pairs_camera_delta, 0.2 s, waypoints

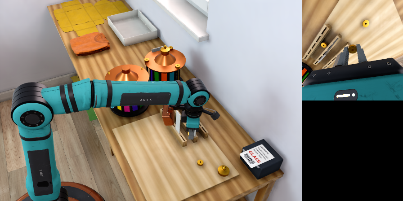R 164 135 1240, 2 73 68, -12 68 -73, 25. Camera 1072, -3 -73 -68

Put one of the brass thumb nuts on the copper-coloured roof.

position x=-39 y=-62 z=-8 rotation rx=-0.2 ry=-6.3 rz=-5.7 grip=-25
